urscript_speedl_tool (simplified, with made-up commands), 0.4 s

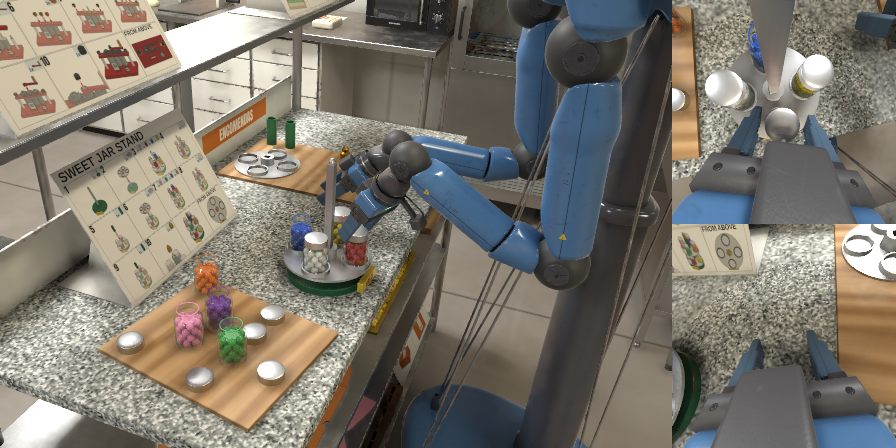R 4 708 1398, -76 64 8, 11 0 99, 62. L 71 644 1113, -37 86 35, 69 1 72, 61. Base. Camera 1623, 2 50 87, 100 -4 0

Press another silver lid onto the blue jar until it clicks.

right: speedl(in_tool([0.000, 0.000, 0.000, 0.00, 0.00, 0.00]), a=5)
right: rq_move(88)
left: speedl(in_tool([0.027, -0.020, -0.070, -0.01, 0.01, 0.02]), a=5)
left: rq_move(89)
set_base([0.000, 0.000, 0.000])
